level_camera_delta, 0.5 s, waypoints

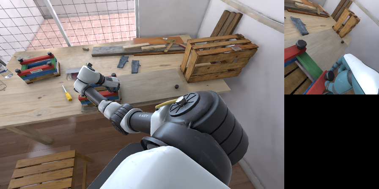R -180 634 500, 0 100 0, 91 -1 42, 17, tips 15 25 124, 15 70 126, 6 45 63, -10 43 56, -22 42 51. Base. Head -51 54. Camera 793, 0 81 59, 100 0 0

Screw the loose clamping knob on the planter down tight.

R500500500499381500509t500493500i500505500m500499511r500497509l501497507 B500500500
